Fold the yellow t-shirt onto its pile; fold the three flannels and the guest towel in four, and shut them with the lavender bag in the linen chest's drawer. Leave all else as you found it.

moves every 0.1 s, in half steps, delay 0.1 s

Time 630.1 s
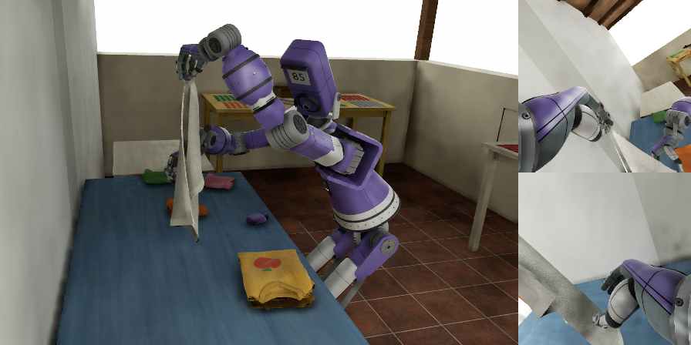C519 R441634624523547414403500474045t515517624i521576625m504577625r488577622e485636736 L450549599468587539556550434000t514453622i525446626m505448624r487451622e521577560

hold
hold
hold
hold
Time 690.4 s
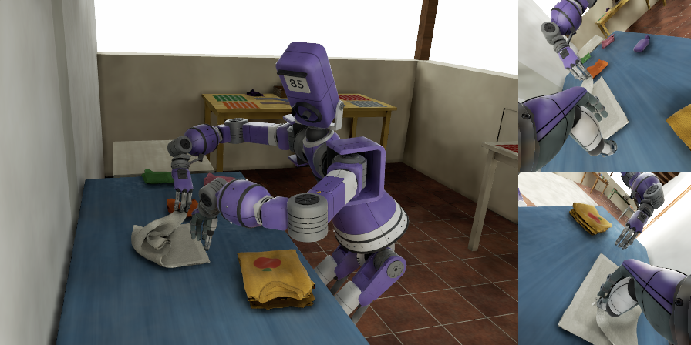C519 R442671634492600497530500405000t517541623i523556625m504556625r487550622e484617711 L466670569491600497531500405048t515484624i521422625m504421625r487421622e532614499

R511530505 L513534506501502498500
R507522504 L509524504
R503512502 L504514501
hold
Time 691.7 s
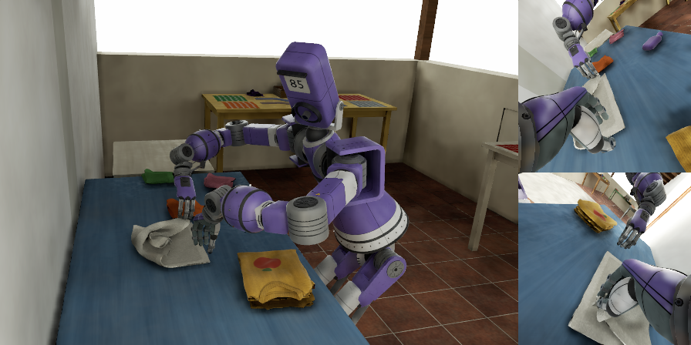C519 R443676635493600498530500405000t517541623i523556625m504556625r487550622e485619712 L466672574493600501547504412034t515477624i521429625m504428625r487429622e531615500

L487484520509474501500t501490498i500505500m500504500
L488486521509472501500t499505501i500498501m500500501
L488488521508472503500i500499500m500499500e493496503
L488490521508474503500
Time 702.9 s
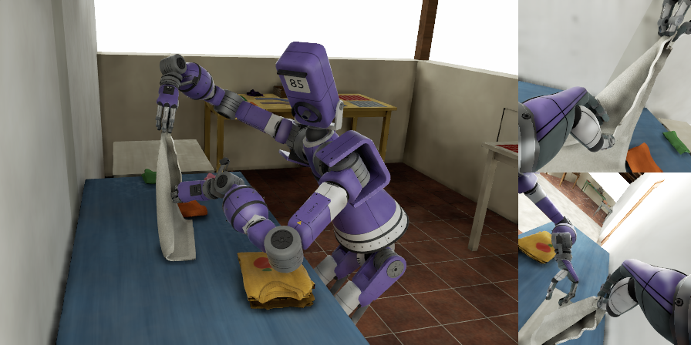C519 R430594623488599490509491401000t517541623i523556625m504556626r487550622e476586694 L446645612477550584596500526028t515475624i521432625m504432625r487431622e521645519

hold
L498504506
L497506512
L495508518
L494510523e486502514
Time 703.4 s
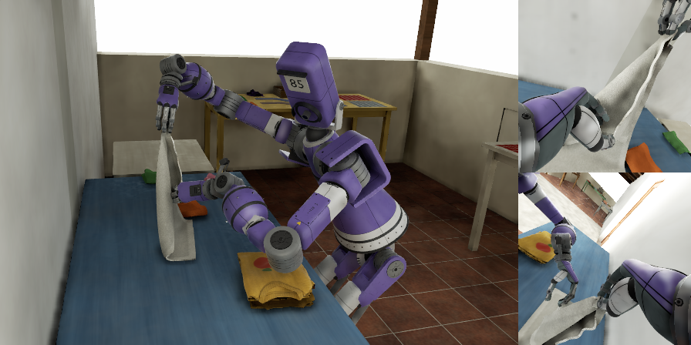C519 R430594623488599490509491401000t517541623i523556625m504556626r487550622e476586694 L445646613477550584596500526028t515475624i521432625m504432625r487431622e520646520

L494514527498502499500e483504518
L491514528e485508523
L492514531e488512526
L492514531e488512526
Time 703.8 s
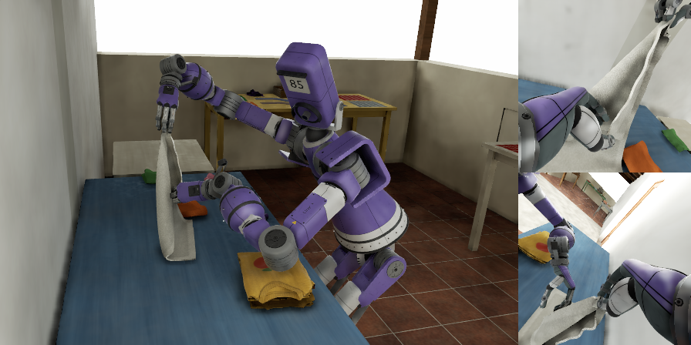C519 R430594623488599490509491401000t517541623i523556625m504556626r487550622e476586693 L444649619478550584597500525028t515475624i521432625m504432625r487431622e517647525

L493514529
L493512524
L495508518
L496506514
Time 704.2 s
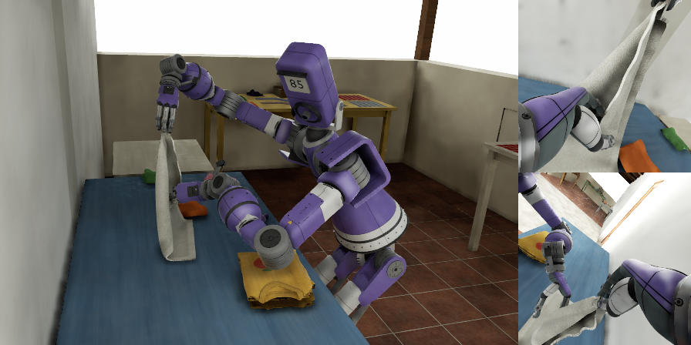C519 R430594623488599490509491401000t517541623i523556625m504556626r487550622e476586693 L442651625478550584597500525028t515475624i521432625m504432625r487431622e515650530

hold
hold
L500500500
hold
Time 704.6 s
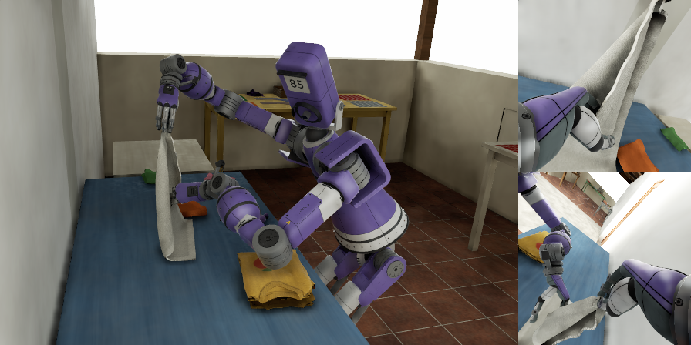C519 R430594623488599490509491401000t517541623i523556625m504556626r487550622e476586693 L442652626478550584597500525028t515475624i521432625m504432625r487431622e514650531

hold
hold
hold
hold
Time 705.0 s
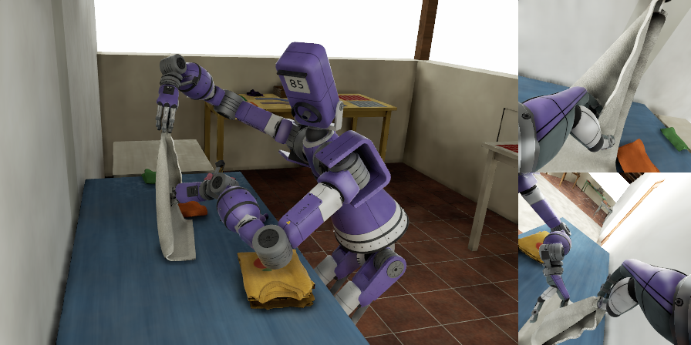C519 R430594623488599490509491401000t517541623i523556625m504556626r487550622e476586694 L442652626478550584597500525028t515475624i521432625m504432625r487431622e514650531

hold
hold
hold
hold
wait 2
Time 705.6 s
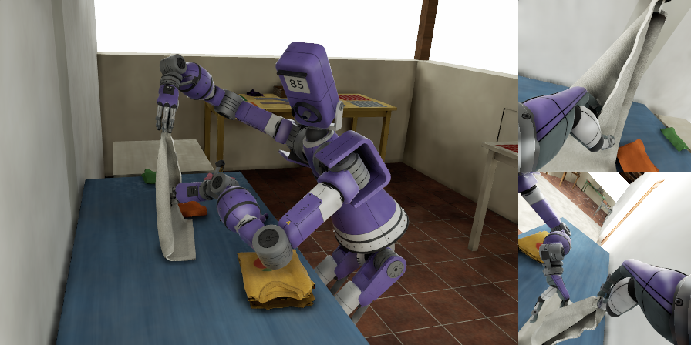C519 R430594623488599490509491401000t517541623i523556625m504556626r487550622e476586694 L442652626478550584597500525028t515475624i521432625m504432625r487431622e514650531

hold
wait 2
Lt500497500i500502500m500503500r500503500
Lt500495499i500503499m500501500r500506500
Lt501485496i500509498m500503499r500506500
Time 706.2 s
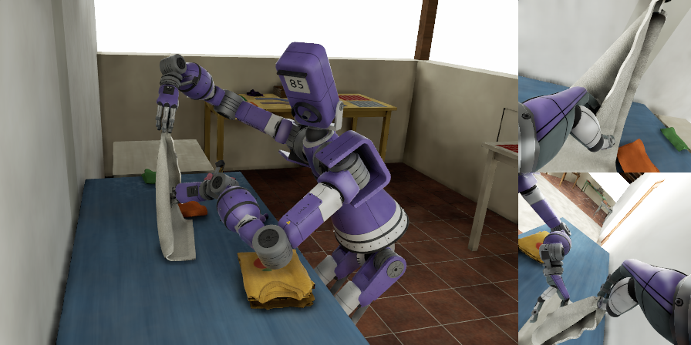C519 R430594623488599490509491401000t517541623i523556625m504556626r487550622e476586694 L442652626478550584597500525025t515473624i521433625m504433625r487432622e514650531

Lt500496499i500502499m500501500r500503500
Lt501492498i500505499m500503499r500503500
Lt499506502i500498501m500501501r501500500
Lt500501500i500500501m500501500r500502500
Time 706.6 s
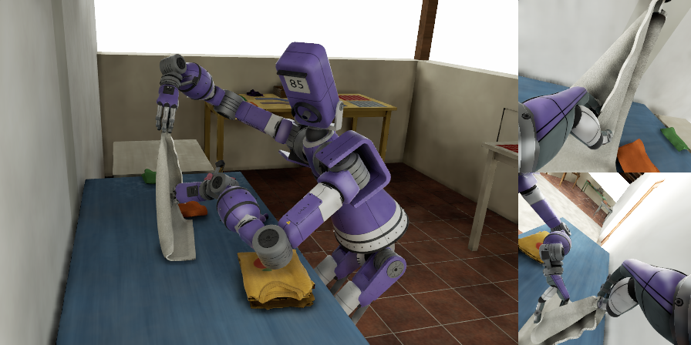C519 R430594623488599490509491401000t517541623i523556625m504556626r487550622e476586694 L442652626478550583597500525014t515465622i521438624m504435625r487437622e514650531

Lt501490497i500506499m500504499r500502500
Lt500500501i500502500m500504500
Lt500500501m500501500r500502500
Lt501492498i500505499m500503500r500503500
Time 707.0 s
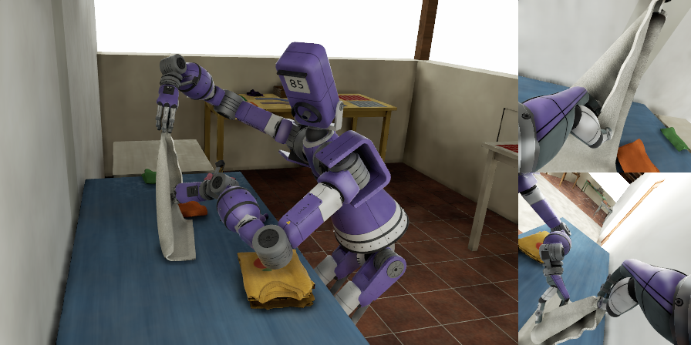C519 R430594623488599490509491401000t517541623i523556625m504556626r487550622e476586694 L442652626478550584597500525005t516460622i521442624m504438624r487439622e514650531

Lt503477490i499513495m500507497r500503500
Lt503476489i499515494m500508497r500503500
Lt502481491i499512495r500503500
hold
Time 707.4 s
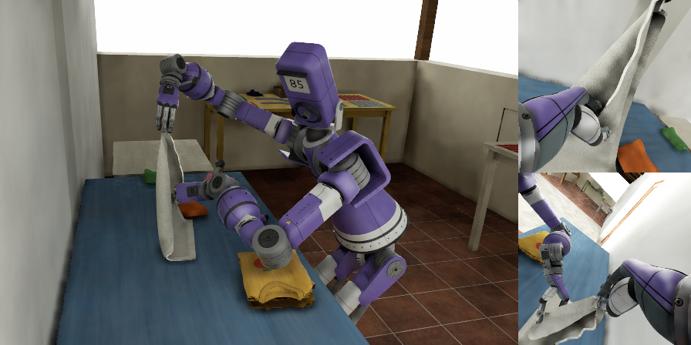C519 R430594623488599490509491401000t517541623i523556625m504556626r487550622e476586694 L442652626478550584597500525001t516458622i521443624m504443623r487443622e514650531

Lt503479490i499514494m501505498
Lt503478490i499515495r500501500
Li500515494
Li500516494m500506498r500501500
Lt503477489i500517493r500502500
hold
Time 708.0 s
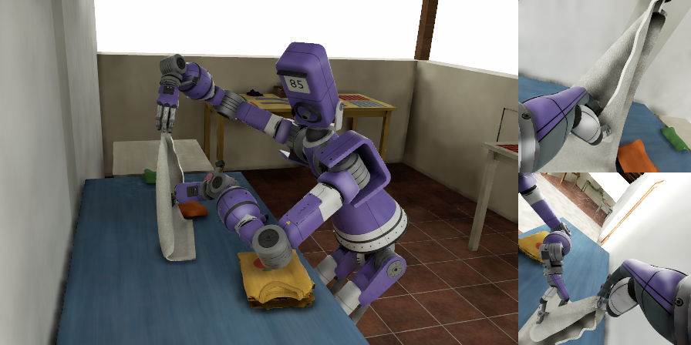C519 R430594623488599490509491401000t517541623i523556625m504556626r487550622e476586694 L442652626478550584597500525000t516458622i521442625m504444623r487446622e514650531

Lm500506498
Lm500507498
hold
Lt502476488i498518493r500501500
hold
Lm501507497
hold
Lt502475488
hold
Lr500501500
L501500498i498519493
R499500502 L504498491m500507497
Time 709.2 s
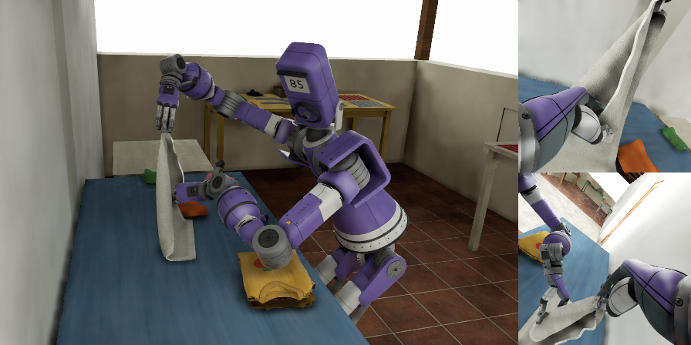C519 R430594623488599490509491401000t517541623i523556625m504556626r487550622e476586694 L442652626478550584597500525000t517458623i522443625m504445624r487448622e514650531

L505496482497500501500i498519492
R499500504 L508492469496500499500t502474487m500507497r500501500
R498502506502500501500 L509490461493500500500t502473487
R498502506 L510486456491500499500e511470462
